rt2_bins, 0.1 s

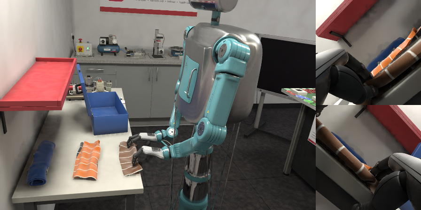R 350 -75 -6, 67 2 -74, 74 2 67, 50, tips 15 15 125, 21 80 125, 4 79 125. L 360 103 24, 67 -3 -74, -74 3 -67, 0, tips 15 -39 124, 21 -53 125, 5 -53 125. Base. Camera 512 1192 768, -20 -91 -37, -98 19 6

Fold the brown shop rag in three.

0 125 128 128 128 128 128 122 128 128 128 128 128 128 128 128 128 125 128 128 128 128 128 255 128 128 128 128 128 128 128 128 128 128 128 128
